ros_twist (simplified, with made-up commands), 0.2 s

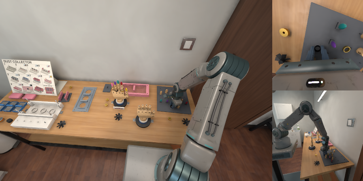R 537 -80 21, 0 0 -100, 93 36 0, 22. Base. Camera 2 158 784, 66 7 -75, 10 -99 0

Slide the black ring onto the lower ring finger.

twist: {linear: {x: 0.001, y: 0.001, z: 0.033}, angular: {x: 0.00, y: 0.00, z: 0.00}}
gripper: {position: 0.000}
cmd_vel: {linear: {x: 0.000, y: 0.000}, angular: {z: 0.00}}
